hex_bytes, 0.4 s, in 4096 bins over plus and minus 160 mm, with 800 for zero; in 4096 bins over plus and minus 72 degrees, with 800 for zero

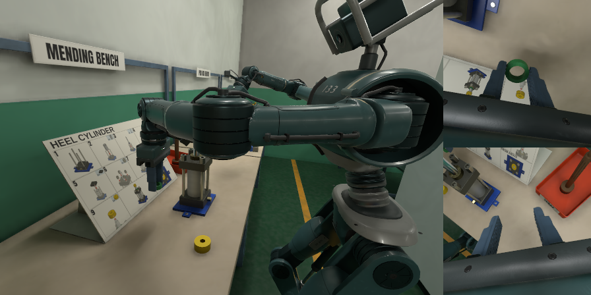R 14 122 939, -54 77 -33, -52 0 86, 49. L -172 288 548, 0 100 -1, -14 -1 -99, 33. Base. Camera 430, 2 30 95, 100 -5 0

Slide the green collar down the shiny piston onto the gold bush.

8008008008008008008D79225354AB7FC803836FFF800800800
